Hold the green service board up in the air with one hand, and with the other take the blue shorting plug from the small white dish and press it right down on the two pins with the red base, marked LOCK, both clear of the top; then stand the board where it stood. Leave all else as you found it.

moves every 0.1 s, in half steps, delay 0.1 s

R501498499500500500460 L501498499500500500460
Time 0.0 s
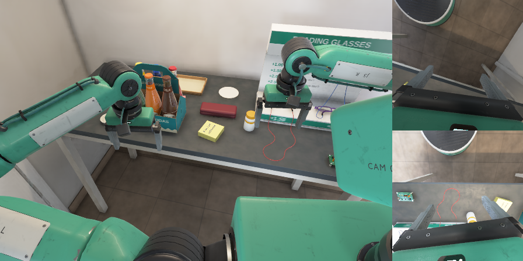C544 R559618379500600500400500505110e649574360 L458623361500600500400500506110e392582296

R506500500500508500460 L483500503500492500460
R513500504500520500460 L456502511500480500460
R524504507500536500467 L424504524500464500460
R536508509500550500500 L403508540500450500460
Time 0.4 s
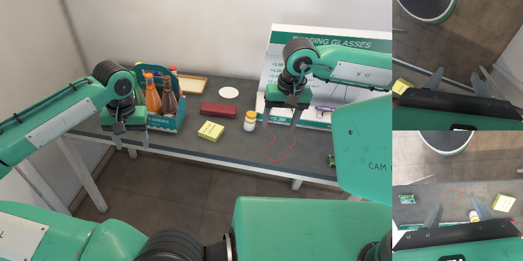C544 R562618381500600500403500523057e650574359 L446624365501600500401501487032e391585293

R548514507500558500500 L391512556501442501466
R558516509500562500500 L391514567501438501500
R567520506500564500500 L398514577501436501500
R574522501500564500500 L408516587500436503500e511474541
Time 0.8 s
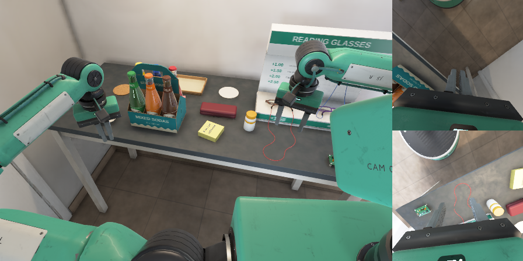C544 R572622382500600500419500559057e660576355 L427627377501600500413501451008e391587293

R579526498500564500500 L417518595501434501500e518462562
R583530500501564499500 L426520601501434501500e524460570
R586532497501564499500 L436522602501434501500
R586534494500564500500e565514452 L444524604503436503500
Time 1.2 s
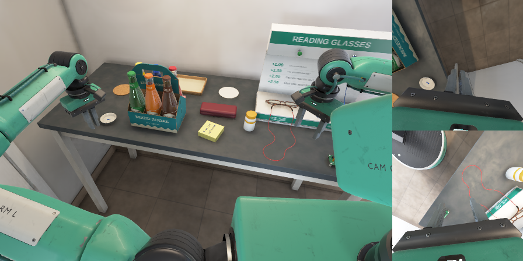C544 R589628382500600500454500589057e674579346 L410632398501600499445500417008e396579306

R585536493500564500500e561512451 L454524603503436503500
R585538493500564500500 L464524601501436501500
R580538491500562500500 L475526595501438501500
R572536491500558500500 L485524585503442503500
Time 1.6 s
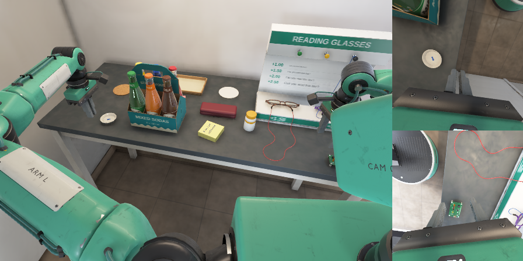C544 R606636381500600500499500600057e687582335 L402638418501600499487499401008e405576326

R559532490500546500500 L492520569503452503500
R545526491500532500500 L498516554501466501500
R535522492500520500500 L502514544503480500500
R531522494 L505514538e541512550
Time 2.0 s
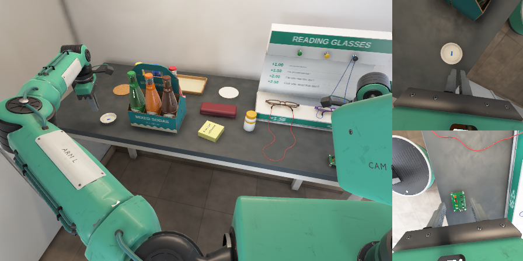C544 R616642380500600500525500597057e694586328 L400643431500600499513499401008e415579339

R524516495 L505510527501498501500e535508539
hold
hold
hold
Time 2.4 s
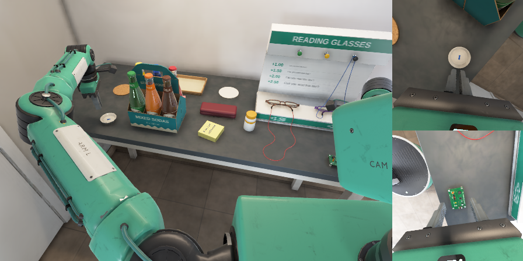C544 R619645379500600500525500597057e695587326 L401644435500600500514500401008e418580343

hold
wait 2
L503494497
hold
hold
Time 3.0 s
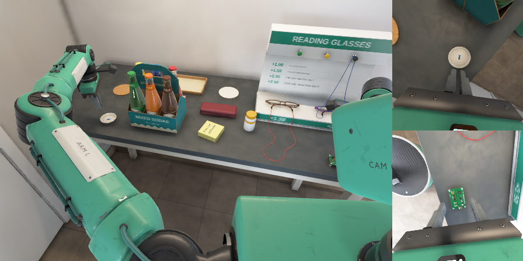C544 R619645379500600500525500597057e695587326 L401644435500600500514500401008e418579343

R503498497
hold
R500500497 L504498496
R497506497 L516504498500498500500
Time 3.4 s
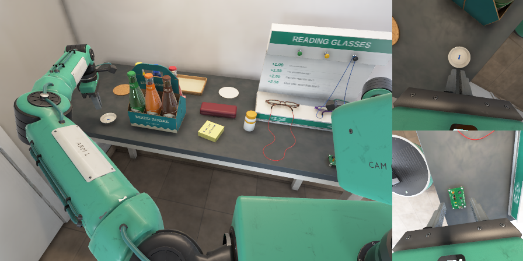C544 R619645379500600500525500597057e695587326 L401644434500600500514500401008e418579343

R493514496 L528514499
R491530497 L534530502500496500500
R493544499 L527542501500494500500
R496546499 L517546500
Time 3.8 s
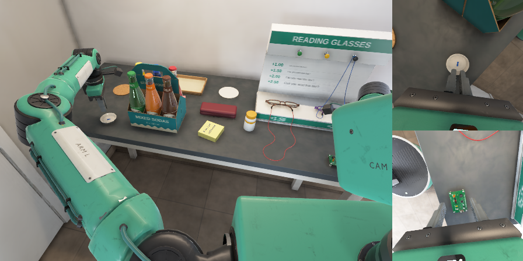C544 R618651379500600500525500597057e694590327 L406650435500600500517500402008e418581343

R499540499 L510540498
R500530497e494506506 L504530498
R501522499 L503522497e509508508
R501516499e497506503 L500516497e510498510
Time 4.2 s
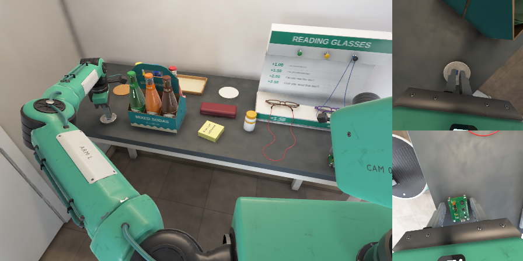C544 R617658379500600500525500597057e694591328 L407658435500600499518499402008e418585344

R501510499 L501508499e507502507
R503510497
hold
hold
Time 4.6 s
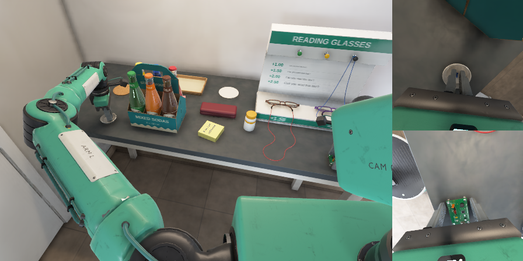C544 R617660379500600500525500597057e694592328 L407659435500600500518500402008e419585344

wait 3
L501498499
L501500499
L501502499
L501504499
L503504497
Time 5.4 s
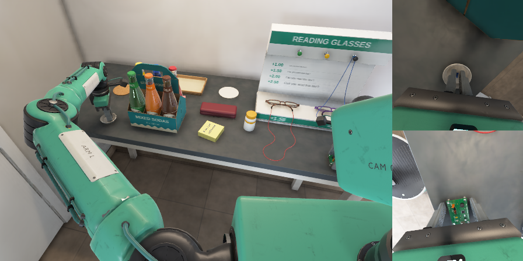C544 R617660379500600500525500597057e694592328 L407660435500600500518500402008e419585344

L501502496
L500502497
L500502497
L501498499
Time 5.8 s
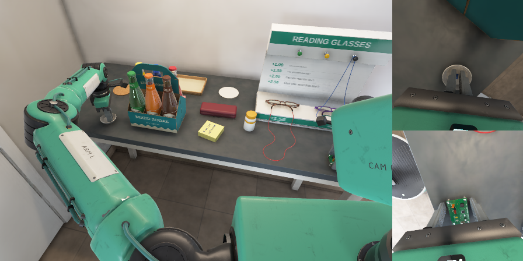C544 R618660379500600500525500597057e694592328 L407661435500600500518500402008e419586344

hold
hold
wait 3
R501498499500500500497 L500498497500500500497
hold
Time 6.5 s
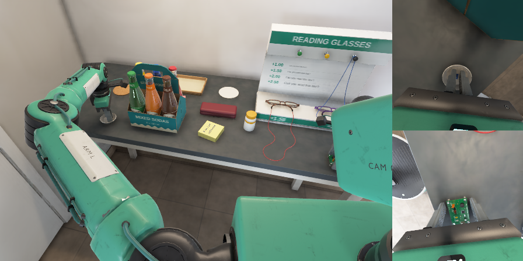C544 R618660379500600500525500597053e694592328 L407661435500600500518500402004e419586344

R501498499500500500497
hold
R500500497500500500497
L501498496501500499507
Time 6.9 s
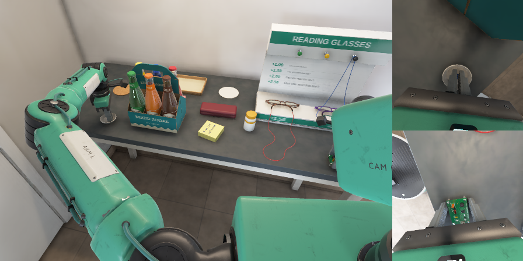C544 R618659379500600500525500597047e694592328 L407661435500600499518499402005e419586345

R500498497500500500497
R501498499
R500498500500500500497 L501498499
hold
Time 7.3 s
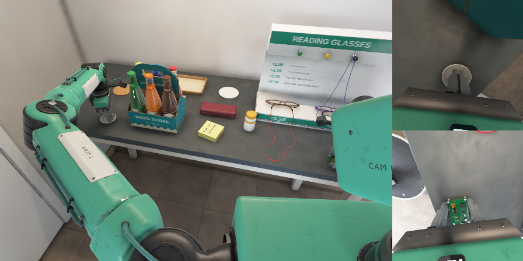C544 R618660379500600500525500597045e694592328 L407661435501600500518500402005e418586344

hold
hold
R500492497501500501492 L500480494501500501492
R500484497 L498460490
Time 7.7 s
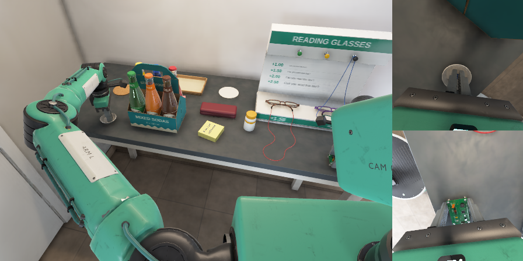C544 R617659379500600500525500597044e694592328 L407660435500600500518500402005e418585343

R496470499500500500492 L497432483500500500500
R490460502 L498410476
R479450505 L505394469501500496500e480454466
R468446505500502500500 L515388464504498490500e477452458
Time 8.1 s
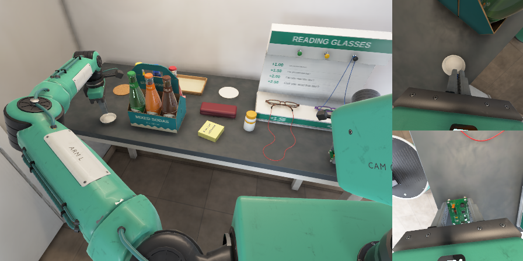C544 R615652380500600500525501597044e693589330 L407643431501600501518501402004e414578337

R458446507500510500500 L522396466508496486500
R455452507497522500500 L526414467510494481500
R446450510493538502500 L535418467512494476500
R435446513489552503500 L545416465515494473500
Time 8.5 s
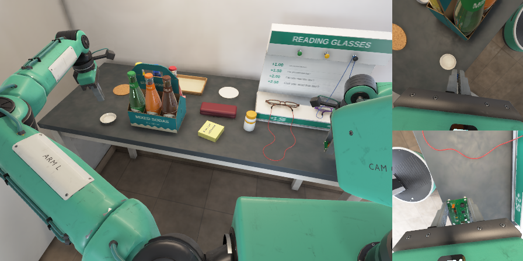C544 R605641382499600497540503592044e686585337 L412624424513599509522505403004e407573326

R422442514489558503500e437468554 L556416462516492471500
R414442515489560503500e433466552 L563420461514492471500
R406442518489562503500e425464552 L568424460515494470500
R400444520489562503500 L574432460515494470500
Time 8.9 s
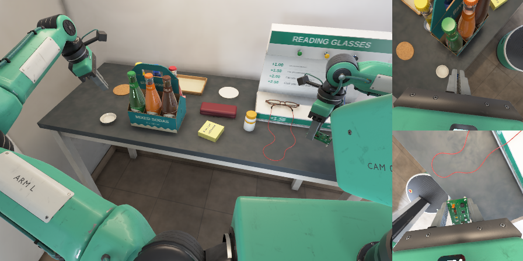C544 R584628386493599489578512561044e672578347 L426605416534591523530512405004e400573314

R392444521489562503500 L580438460515492470500
R387444522489562503500 L583444463515492470500
R386448524490562504500 L584450464516492471500e484516462
R385450525490562504500 L587456464516494471500e485516461
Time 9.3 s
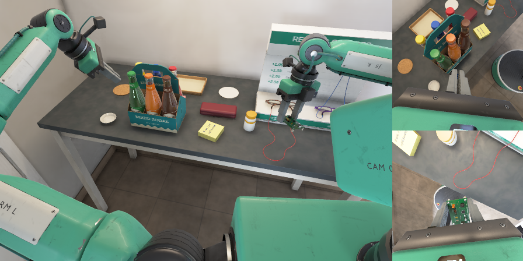C544 R560617392485598486597518519044e653571357 L443594408550580535538516409004e395578304

R382454525490562504500 L590460467516494471500
R376456525489562503500 L590466470515492470500
R375460527489562503500 L590472473515492470500
R376464528490562504500 L590476476518492470500
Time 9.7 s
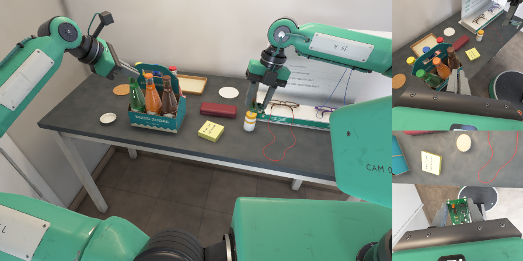C544 R537609397478596485596519479044e632565362 L459588403561566545546517413004e393582297

R378468529490562504500 L592482480518494470500
R382470528490560504500 L587486484516494471500
R390476525490556504500 L578492488514494474500
R407482522492550503500 L563494492514494477500
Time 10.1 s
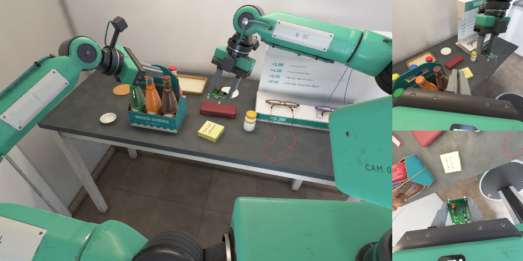C544 R512603403470595489578518440044e609562362 L476586400570547554553517417004e392585294

R431488517494540503500 L551498496511494483500
R449492512497530503500 L540498496508496486500
R466496509499520501500 L528500497505498489500
R477496506499514501500 L524500498504498493500
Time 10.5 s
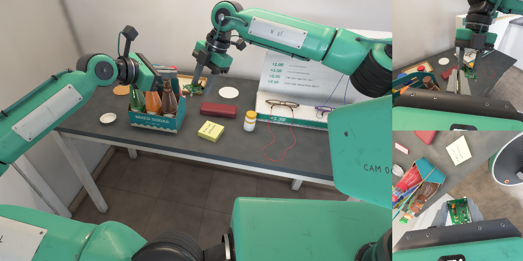C544 R500601406466594493561516423044e597561361 L485586399573535559557516420004e391586294

R487496502499508501500 L540506502e505484518
L560512504e511472535
L560514507e512470537
R504500498 L547516509e509480531
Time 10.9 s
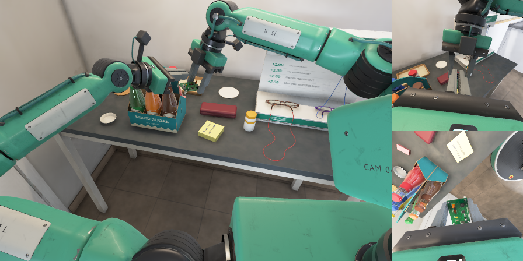C544 R498601407465593493559516421044e595561360 L494588401573534560558516420004e393582299

L533512506
L523510505
hold
L506500500
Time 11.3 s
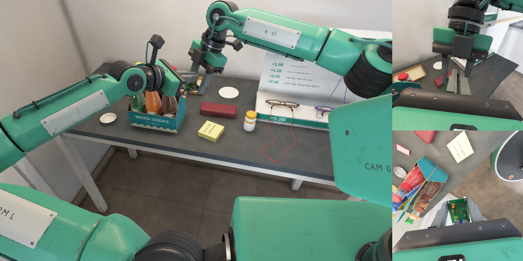C544 R498601407465594493559516421044e595561360 L499591402573534560558516420004e395580303

R503496497500502500500
hold
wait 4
R504498496
hold
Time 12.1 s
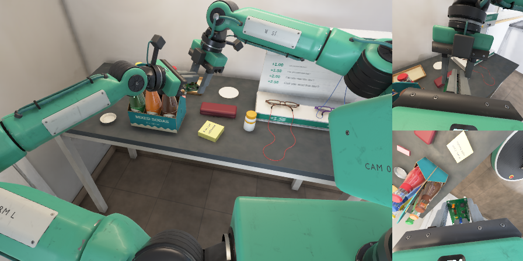C544 R498601407465594493558516420044e595561360 L499591402573534560558516420004e395580303

hold
hold
R500498497500500500490 L502500504
L499504510499500499500
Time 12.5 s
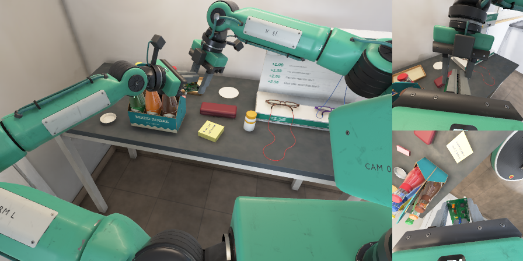C544 R498601407465594493558516420044e595561360 L499591403573534560558516420004e395580303

R503498497 L497506511
L497506506
L499504501
L500504500
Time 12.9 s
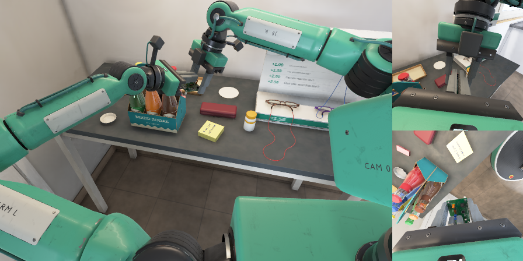C544 R498601407465594493558516420044e595561360 L498592405573534559558515420004e395580304

hold
hold
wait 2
L501498496
L500500494
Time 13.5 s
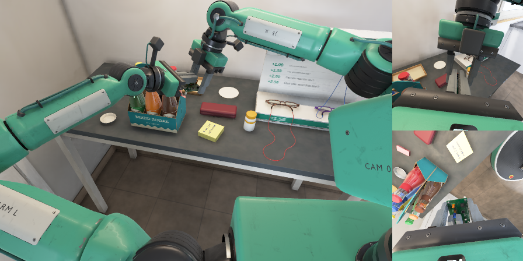C544 R498601407465594493558516420044e595561360 L498593405573534559558515420004e395581304

hold
hold
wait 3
L503500497
L503502497
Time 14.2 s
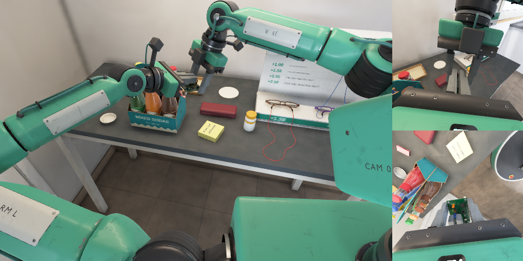C544 R498601407465594493558516420044e595561360 L497593405573534559558515420004e395581304

L501504499
L500504497
L500504497
L500504497
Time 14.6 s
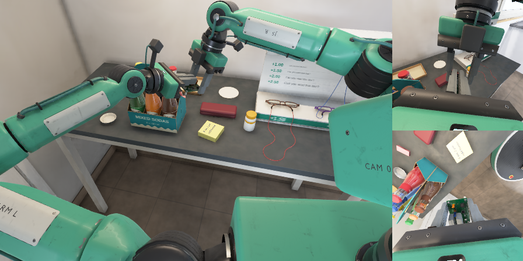C544 R498601407466594493558516420044e595561360 L497594405573534559558515420004e395581304

L500504497
L500504497500500500500
L500504497
L500504497
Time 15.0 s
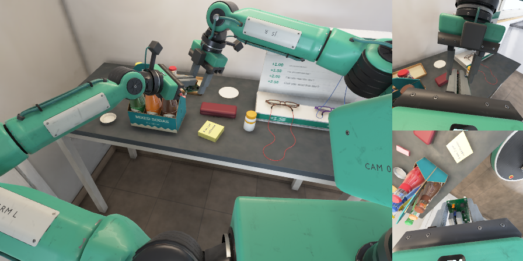C544 R498601407466594493558516420044e595561360 L497595405573533559558515420004e394582303

L500504497
L500506497
L500506497
hold
